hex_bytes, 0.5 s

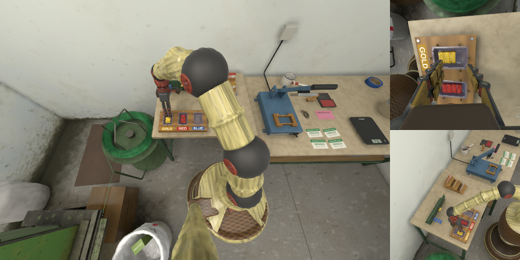R -172 724 493, -1 99 -16, -2 16 99, 53. Base. Camera 1608, 0 90 44, 100 0 0

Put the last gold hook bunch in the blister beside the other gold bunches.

572CBF5E66D78067FC393800800800
